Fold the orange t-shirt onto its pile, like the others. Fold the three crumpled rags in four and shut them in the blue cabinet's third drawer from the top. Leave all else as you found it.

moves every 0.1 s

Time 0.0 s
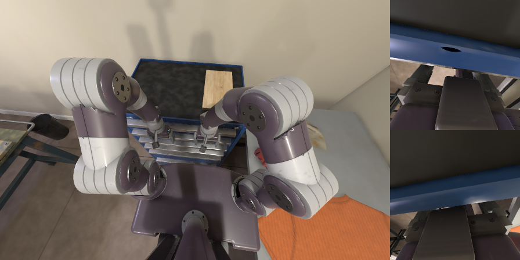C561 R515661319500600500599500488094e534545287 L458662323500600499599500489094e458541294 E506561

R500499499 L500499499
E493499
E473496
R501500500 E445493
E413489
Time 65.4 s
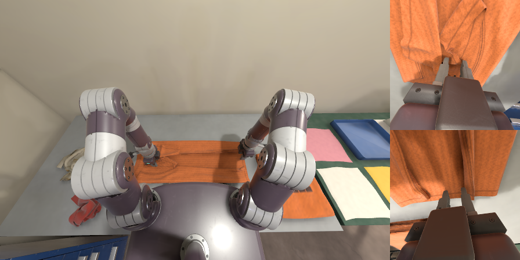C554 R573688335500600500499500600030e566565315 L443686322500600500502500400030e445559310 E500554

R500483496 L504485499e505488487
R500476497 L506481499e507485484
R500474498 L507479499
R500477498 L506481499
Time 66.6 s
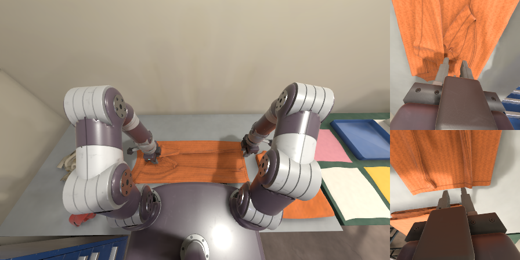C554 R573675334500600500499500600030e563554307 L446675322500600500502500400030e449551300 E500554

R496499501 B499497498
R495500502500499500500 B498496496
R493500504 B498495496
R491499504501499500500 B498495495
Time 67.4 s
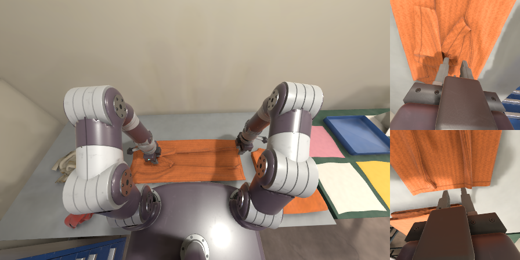C554 R566675338501600500496500600030e559555309 L446675322500600500502500400030e449551300 E500554

R485500508500498501500 B495490491
R483500509500498500500 B495489490
R482499509501498500500 B495488490
R481499509501498500500 B494488489
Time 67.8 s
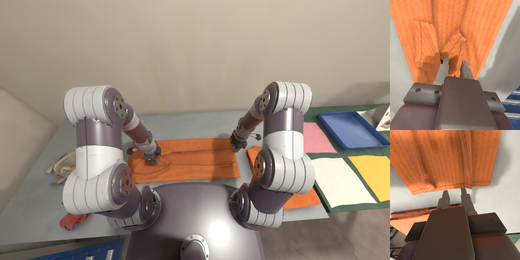C554 R559675342500600500493500600030e554556311 L446675322500600500502500400030e449551300 E500554

R480499509500498501500 B494487488
R478499509500497501500 B494487488
R477500510500497500500 B493486488
R476500511500497500500 B493486487
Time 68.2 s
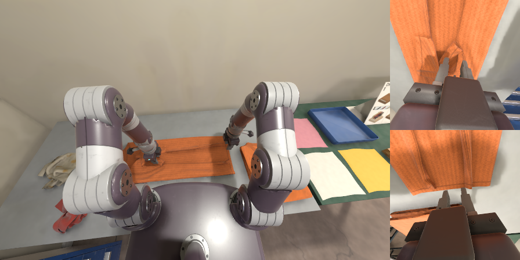C554 R550675347500600500489500599030e549557313 L446675322500600500502500400030e449551300 E500554

R476499510 B493485486
R476499510501497501500 B493485486
R475499510500497501500 B492485486
R474499510500497500500 B492485486
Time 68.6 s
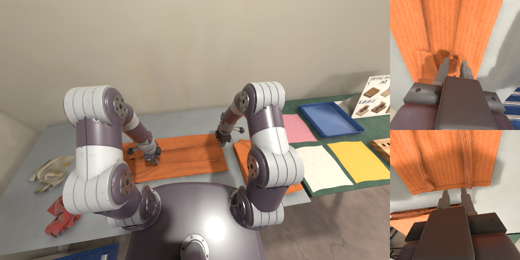C554 R539675351500600500485500599030e542558315 L446675322500600500502500400030e449551300 E500554

R473500510500497500500 B492484486
R473500510501497501500 B493484485
R474500510501497501500 B493484485
R474499509500497500500 B492484485
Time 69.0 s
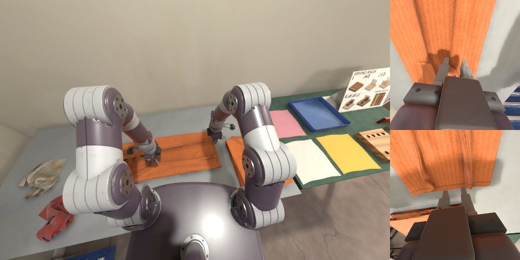C554 R528675356500600500481500598030e536561317 L446675322500600500502500400030e449551300 E500554

R474499509500497500500 B492484486
R474499508500497501500 B493484486
R474499508501497501500 B493485486
R474500508500497501500 B492485486
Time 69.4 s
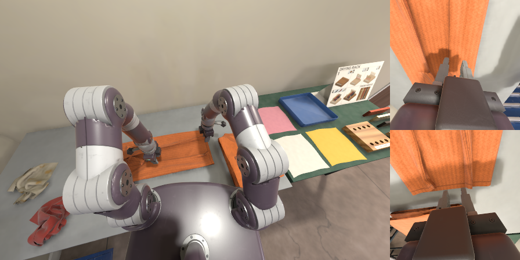C554 R516675360500600500476500597030e529564319 L446675322500600500502500400030e449551300 E500554

R474499507500497500500 B493485487
R476499506 B493486487
R476499506501498501500 B493486487
R477500506501497501500 B493486488
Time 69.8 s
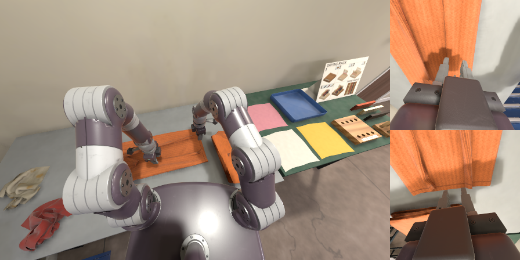C554 R506675363500600500473500596030e524567319 L446675322500600500502500400030e449551300 E500554

R478499505500497500500 B494487489
R480499505500498500500 B495488489
R481499504500498501500 B495489489
R481500504500498501500 B495489490
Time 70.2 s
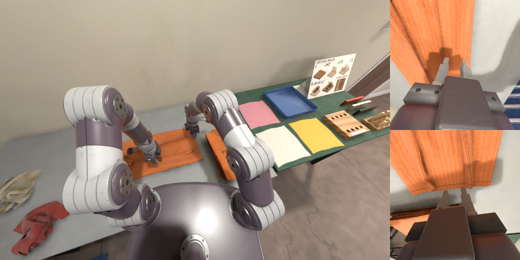C554 R497675365500600500469500595030e519570320 L446675322500600500502500400030e449551300 E500554

R483499504 B495490491
R485499503501499500500 B496491492
R487499502501498500500 B496492492
R487500502 B496493493
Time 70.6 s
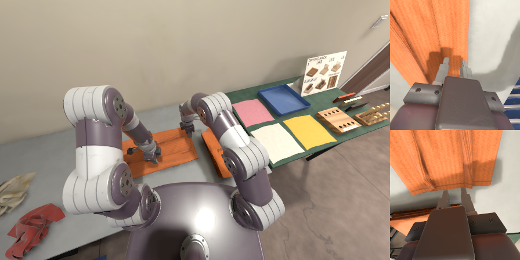C554 R490675367500600500467500594030e515573321 L446675322500600500502500400030e449551300 E500554

R489499502500499500500 B497494494
R491499501 B498494495
R492499501500499501500 B498495496
R495500500 B498497497
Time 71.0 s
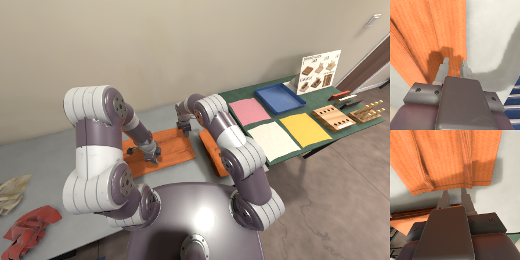C554 R486675368500600500466500594030e513575321 L446675322500600500502500400030e449551300 E500554

R497499500 B499498498
R497499499
hold
hold
